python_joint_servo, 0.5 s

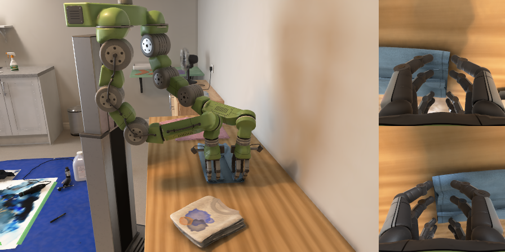R joints -20 -14 34 82 140 123 50, 427 -61 40, 3 7 -100, -31 95 5, 34, tips 19 -24 147, 18 25 147, -18 25 147, -18 -25 147. L joints -26 24 33 29 145 109 -81, 539 -26 40, -7 4 -100, 31 -95 -6, 34, tips 18 25 147, 18 -25 147, -18 -25 147, -18 24 147. Torso joints 785. Base. Camera 631 -1223 688, -24 91 -34, 97 26 -1
right.servo_j([-0.344, -0.242, 0.590, 1.436, 2.449, 2.144, 0.867])
right.gripper.move(0.034)
right.move_thumb(0.019, -0.024, 0.147)
right.move_index(0.018, 0.025, 0.147)
right.move_middle(-0.018, 0.025, 0.147)
right.move_ring(-0.018, -0.025, 0.147)
left.servo_j([-0.455, 0.410, 0.567, 0.512, 2.527, 1.903, -1.410])
left.gripper.move(0.034)
left.move_thumb(0.018, 0.025, 0.147)
left.move_index(0.018, -0.025, 0.147)
left.move_middle(-0.018, -0.025, 0.147)
left.move_ring(-0.018, 0.024, 0.147)
torso.move(0.785)
base.move(0.000, 0.000, 0.000)

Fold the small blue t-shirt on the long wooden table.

right.servo_j([-0.341, -0.228, 0.568, 1.418, 2.468, 2.117, 0.879])
right.move_thumb(0.019, -0.025, 0.147)
left.servo_j([-0.456, 0.420, 0.534, 0.514, 2.545, 1.861, -1.387])
